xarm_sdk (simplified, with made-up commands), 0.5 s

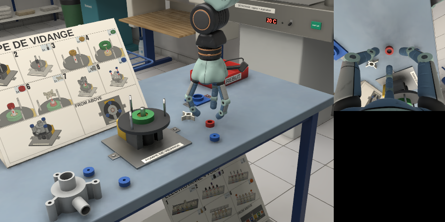R 431 96 49, 0 0 -100, -49 87 0, 52, tips 0 -34 147, 29 17 147, -29 17 147. Base. Camera -247 751 514, 72 -54 -44, -62 -78 -5
arm.set_servo_cartesian([431.1, 95.7, 49.0, 179.8, 0.2, -150.4])
arm.set_gripper_position(310)
arm.move_thumb(0.0, -34.2, 147.3)
arm.move_index(29.4, 16.8, 146.8)
arm.move_middle(-29.3, 16.8, 146.9)
base.move(0.0, 0.0, 0.0)

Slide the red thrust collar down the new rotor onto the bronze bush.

arm.set_servo_cartesian([431.6, 95.6, 18.7, 179.8, 0.1, -150.4])
arm.set_gripper_position(173)
arm.move_thumb(0.0, -24.0, 145.8)
arm.move_index(20.2, 11.6, 145.7)
arm.move_middle(-20.7, 12.2, 145.4)
